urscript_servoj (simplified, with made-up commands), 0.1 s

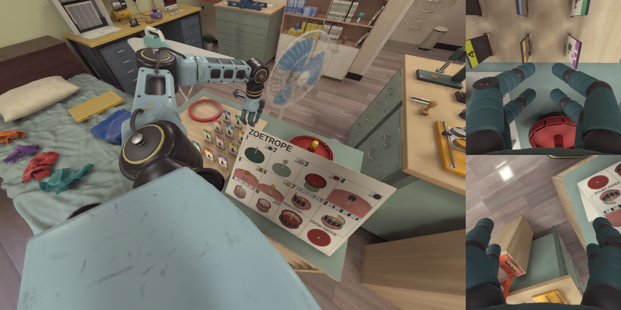R joints 127 55 -105 110 -65 98 144, 418 -215 356, 0 0 -100, 0 100 0, 112, tips 19 -66 131, 19 66 131, -19 66 131, -19 -66 131. L joints 105 82 -117 92 -88 78 36, 438 478 143, 1 -1 -100, 90 44 0, 18, tips 18 17 131, 19 -17 131, -19 -17 131, -19 17 131. Torso joints 753. Base. Head 59 54. Camera 91 64 623, 30 50 -81, 85 -52 0
right: servoj([2.2229, 0.9523, -1.8380, 1.9176, -1.1313, 1.7029, 2.5145])
right: rq_move(0)
right: set_thumb([0.019, -0.066, 0.131])
right: set_index([0.019, 0.066, 0.131])
right: set_middle([-0.019, 0.066, 0.131])
right: set_ring([-0.019, -0.066, 0.131])
left: servoj([1.8395, 1.4247, -2.0395, 1.6128, -1.5341, 1.3568, 0.6266])
left: rq_move(213)
left: set_thumb([0.018, 0.017, 0.131])
left: set_index([0.019, -0.017, 0.131])
left: set_middle([-0.019, -0.017, 0.131])
left: set_ring([-0.019, 0.017, 0.131])
set_torso([0.753])
set_base([0.000, 0.000, 0.0000])
set_head([1.0233, 0.9422])

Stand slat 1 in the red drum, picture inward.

right: servoj([2.2227, 0.9512, -1.8383, 1.9171, -1.1323, 1.7030, 2.5148])
left: servoj([1.8324, 1.6031, -2.0238, 1.5901, -1.5802, 1.3777, 0.4416])
left: set_index([0.019, -0.018, 0.131])
set_base([0.000, 0.000, 0.0004])
set_head([1.0212, 0.9413])
